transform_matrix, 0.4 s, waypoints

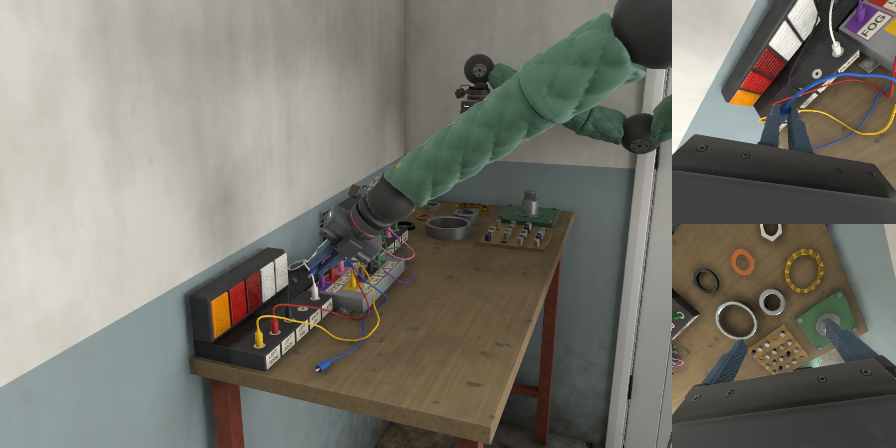R 888 6 255, 0 0 -100, 0 -100 0, 110. L 606 889 168, 65 29 -70, -40 -66 -63, 12. Camera -274 1626 604, 71 -64 -30, -67 -74 -3
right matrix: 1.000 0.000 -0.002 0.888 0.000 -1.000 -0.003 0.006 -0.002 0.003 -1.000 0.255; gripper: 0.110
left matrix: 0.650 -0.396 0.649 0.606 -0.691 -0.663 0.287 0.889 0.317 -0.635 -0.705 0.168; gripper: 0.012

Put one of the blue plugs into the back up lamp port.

right matrix: 1.000 0.000 -0.001 0.887 0.000 -1.000 -0.002 0.005 -0.001 0.002 -1.000 0.255
left matrix: 0.748 0.140 0.648 0.692 -0.063 -0.958 0.280 0.868 0.660 -0.250 -0.708 0.145; gripper: 0.000
